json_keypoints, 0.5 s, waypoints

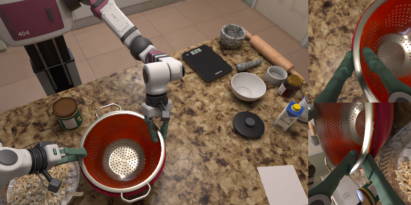R 572 -25 168, -9 73 -68, -18 -68 -71, 9. L 621 219 159, 46 -16 -87, 1 -98 18, 13. Camera 922 17 833, -51 30 -81, 47 88 3
{"right": {"points": [583.1, -113.0, 248.9, 574.6, -15.5, 178.1, 569.4, -35.2, 157.4]}, "left": {"points": [565.7, 238.2, 263.2, 621.6, 202.9, 161.7, 621.3, 235.8, 155.6]}}

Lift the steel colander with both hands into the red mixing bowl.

{"right": {"points": [584.3, -113.2, 248.7, 574.9, -18.8, 174.7, 571.4, -32.4, 160.5]}, "left": {"points": [566.9, 237.9, 262.0, 622.8, 209.1, 159.3, 622.6, 229.2, 155.6]}}
